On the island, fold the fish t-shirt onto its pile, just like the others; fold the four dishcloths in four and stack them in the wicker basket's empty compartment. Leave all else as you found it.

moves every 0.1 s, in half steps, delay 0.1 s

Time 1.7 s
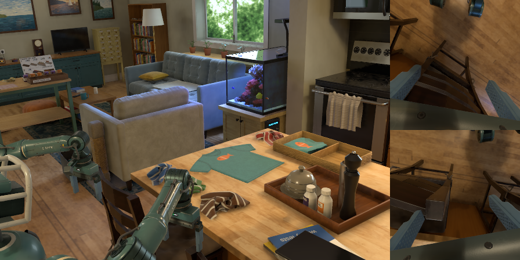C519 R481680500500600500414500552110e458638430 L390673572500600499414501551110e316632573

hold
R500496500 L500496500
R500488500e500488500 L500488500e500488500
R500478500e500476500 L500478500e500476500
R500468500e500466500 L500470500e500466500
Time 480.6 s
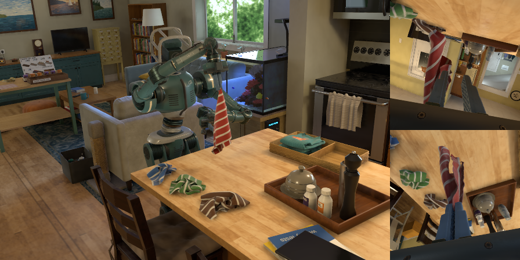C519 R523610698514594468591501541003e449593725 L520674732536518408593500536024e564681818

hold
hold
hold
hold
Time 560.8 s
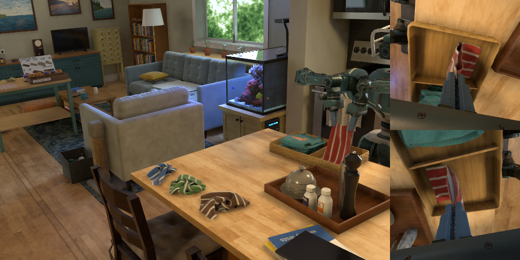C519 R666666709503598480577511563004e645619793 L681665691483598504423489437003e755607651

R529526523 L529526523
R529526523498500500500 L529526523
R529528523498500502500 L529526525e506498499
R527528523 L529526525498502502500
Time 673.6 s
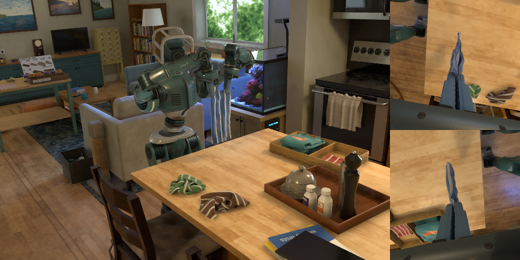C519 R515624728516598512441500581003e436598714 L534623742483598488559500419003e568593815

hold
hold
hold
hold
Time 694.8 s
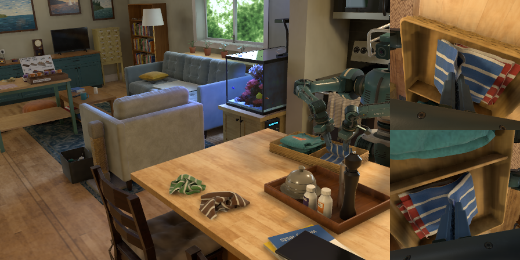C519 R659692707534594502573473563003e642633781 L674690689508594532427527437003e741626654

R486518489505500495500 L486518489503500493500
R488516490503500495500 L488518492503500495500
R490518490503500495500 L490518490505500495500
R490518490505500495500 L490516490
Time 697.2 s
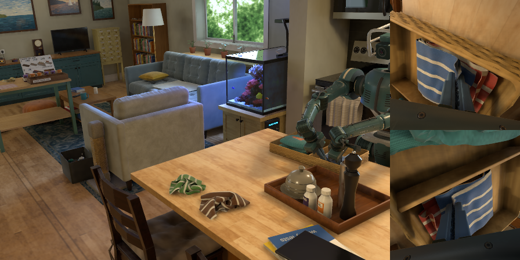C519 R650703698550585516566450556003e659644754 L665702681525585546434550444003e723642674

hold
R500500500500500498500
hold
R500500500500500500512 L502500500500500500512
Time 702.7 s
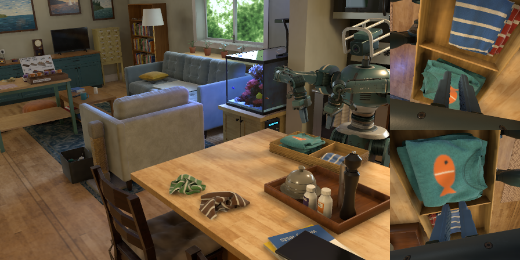C519 R634669740520598490571493570015e617618820 L659667715491598518430507429015e737611691

B493463508
B493463509
B493463509
B494461509
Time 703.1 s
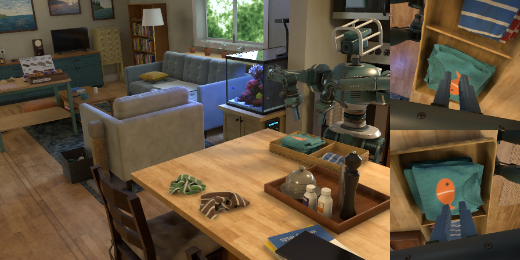C519 R627669751520598491569493572015e608618831 L652667727491598518431507427015e731611705

B494461509
B493461509
L500500500 B493461509
B493460509
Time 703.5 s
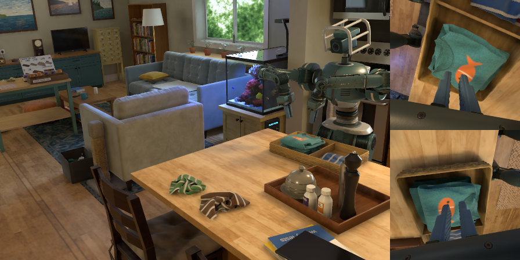C519 R619669763520598491567493574015e597618842 L645667740490598517434507426015e724611720

B493460510
B493461509
B493461509
B493461509
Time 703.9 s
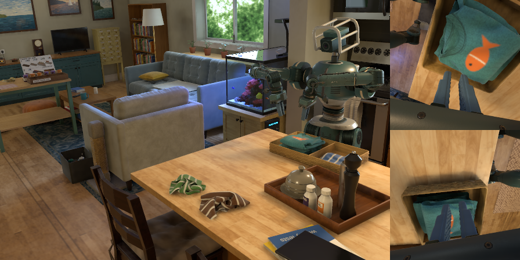C519 R610669775520598492565493576015e587618853 L637667752490598517436507424015e716611734

B494461509
B494462509
B494464509
B493465508
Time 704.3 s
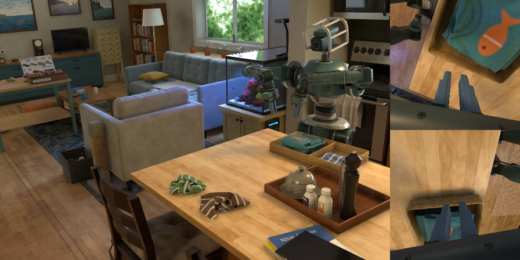C519 R602669785521598492562493578015e576618863 L629667764489598517438507422015e709611748

B493465508
B494465508
B495467508
B495468507
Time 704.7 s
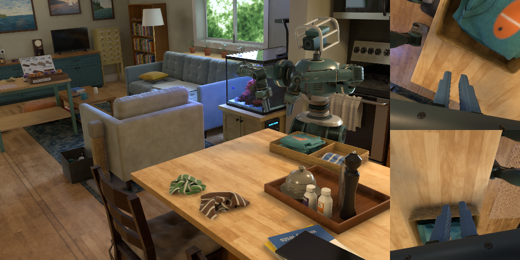C519 R594669795521598493561493579015e566618872 L622667774489598517440507420015e702611760

B494470507
B495472507
B495473507
B496474506
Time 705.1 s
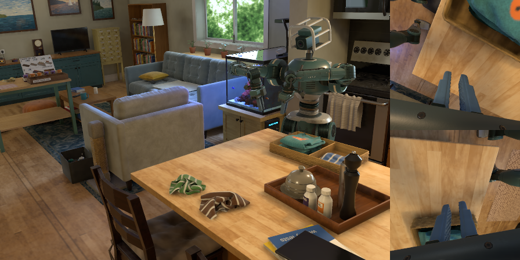C519 R587669803521598493559493581015e558618879 L616667783488598516442507419015e696611771

B496476505
B496478505
B496480505
B497482504
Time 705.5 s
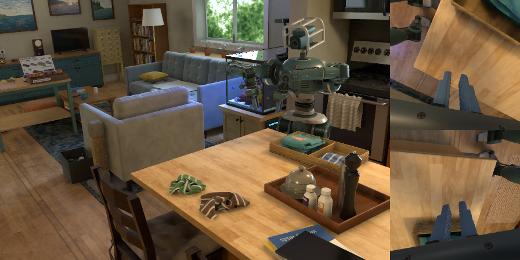C519 R582669809521598494557493582015e551618885 L610667789488598516443507418015e691611778

B497484504
B497486503
B498488503
B498490502
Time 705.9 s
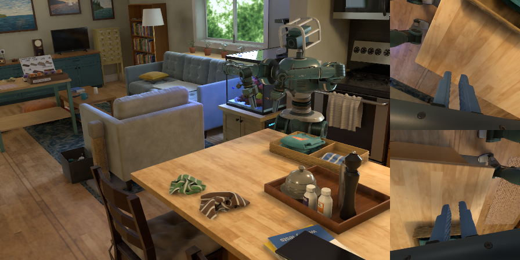C519 R578669813521598494557493582015e547618889 L607667793488598516444507418015e688611783

B498492502
B499494501
B500496501
hold
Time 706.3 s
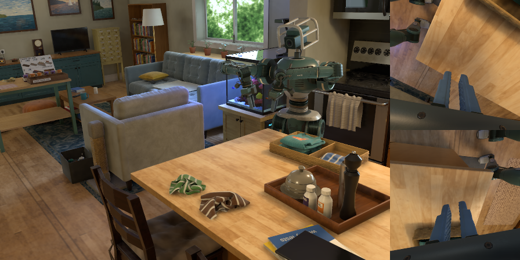C519 R577669815521598494556493582015e545618890 L606667795488598516444507417015e687611786

B500498502
B500496504
B501492507
B502489511
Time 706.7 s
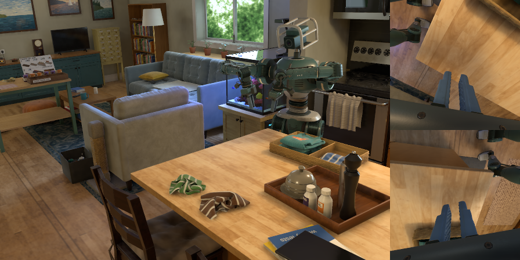C519 R576668815521598494555493583015e544618890 L606667795488598516445507417015e686611787

B502485515
B503482517
B503479520
B504477523
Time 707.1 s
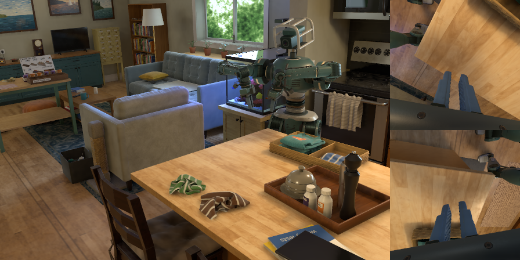C519 R574669813521598495551493586015e537618887 L604667796487598515449507414015e685611792

B504475525
B505472527
B505470530
B505468532
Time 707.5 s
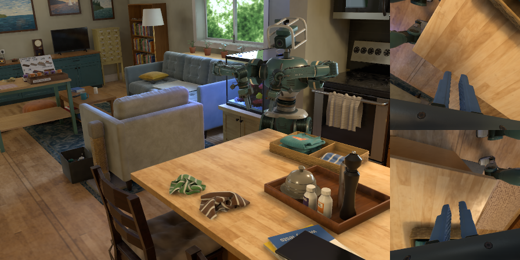C519 R571669811522598497543493590015e528618881 L602667796486598514457507410015e684611799

B506466534
B506464535
B506464535
B506463536
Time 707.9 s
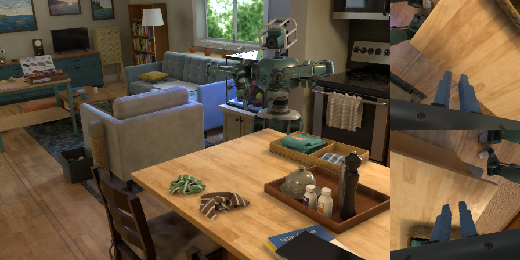C519 R566669809522598500534493594015e517618874 L599667797484598512467507406015e680611808

B507462538
B507462538
B507462537
B506462537
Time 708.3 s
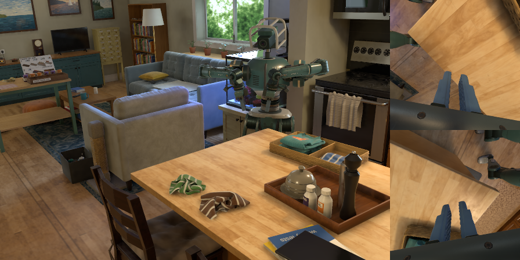C519 R562669805522598502523493597015e505618864 L596667797483598511478507403015e675611818

B506463537
B506464536
B506465534
B506466533
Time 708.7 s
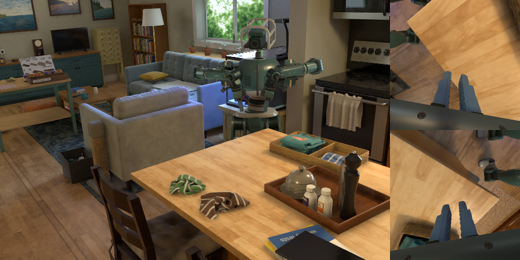C519 R559669801521598505512493599015e496618853 L594667797482598509489507401015e670611827

B506468531
B505471529
B504473527
B504475525
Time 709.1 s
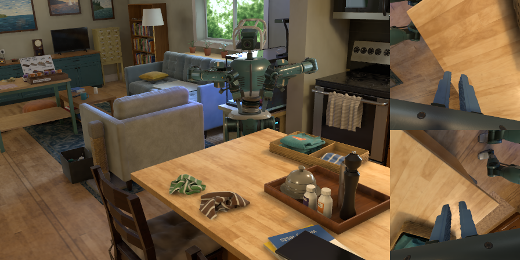C519 R556669798521598507502493600015e489618844 L591667797481598507498507400015e664611833

B504477522
B503480519
B502484516
B502487513
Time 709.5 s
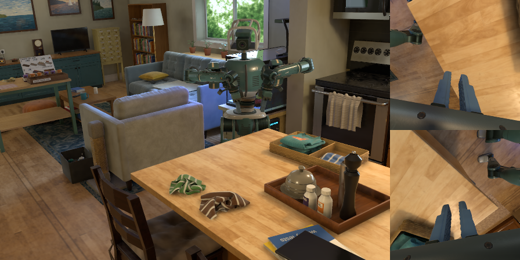C519 R555669795521598508496493600015e484618837 L590667797481598506504507400015e660611837

B502490510
B501493507
B500496504
hold
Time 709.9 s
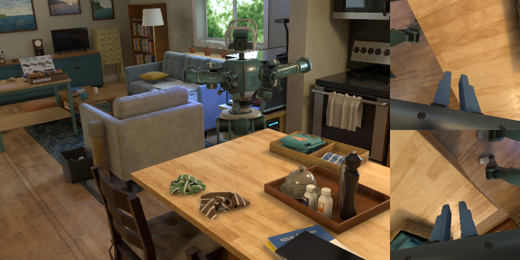C519 R554669794520598508494493600015e483618835 L589667797481598505506507400015e659611839

B501498501
B502496502
B503494503
B503491504
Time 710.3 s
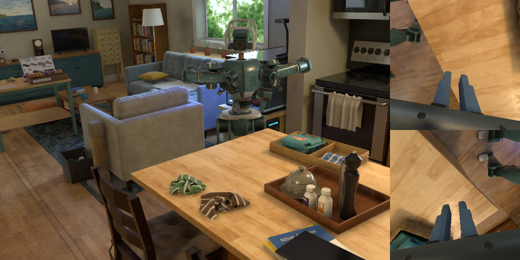C519 R554669794520598508493493600015e482618833 L588667796481598505507507400015e658611839

B504489506
B505487507
B506485508
B507483509
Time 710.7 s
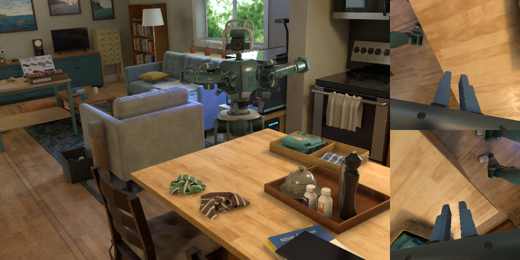C519 R551669791520598509491493599015e478618829 L585667794480598505509507401015e654611838

B508482510
B508480511
B509478512
B510476513
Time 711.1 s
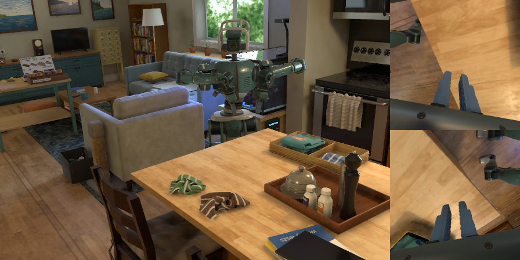C519 R546669786520598509488493599015e472618822 L581667791480598504512507401015e648611837

B510474514
B510473515
B512471516
B513469516
